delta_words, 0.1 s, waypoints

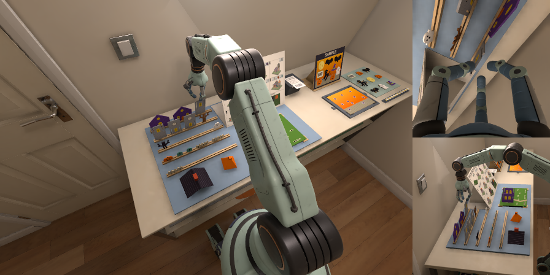R -39 558 657, 0 100 0, -45 0 89, 26, tips 0 -21 146, 18 10 147, -18 10 147. Base. Camera 709, 0 82 57, 100 0 0

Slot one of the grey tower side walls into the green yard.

R right 0 tipaway 0 open 1t500500500i500500500m500500500 B500500500
